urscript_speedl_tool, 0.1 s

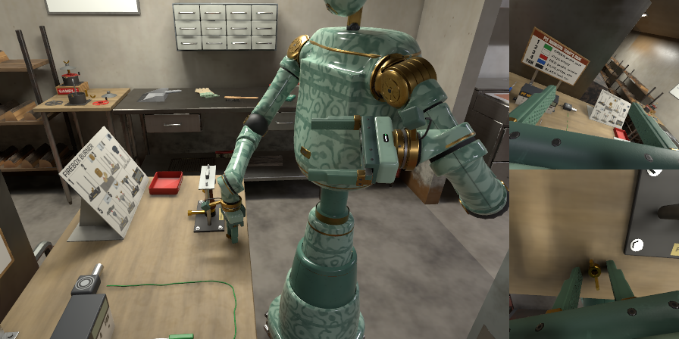R -73 744 915, 0 100 1, -37 0 93, 38. L 107 229 514, -98 7 19, 15 -37 92, 110. Base. Camera 757, 0 47 88, 100 -1 0

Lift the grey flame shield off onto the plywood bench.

speedl(in_tool([0.001, 0.005, -0.148, -0.02, 0.04, 0.00]), a=5) # right
rq_move(167) # right
speedl(in_tool([0.000, 0.000, 0.000, 0.00, 0.00, 0.00]), a=5) # left
rq_move(0) # left
set_base([0.000, 0.000, 0.00])
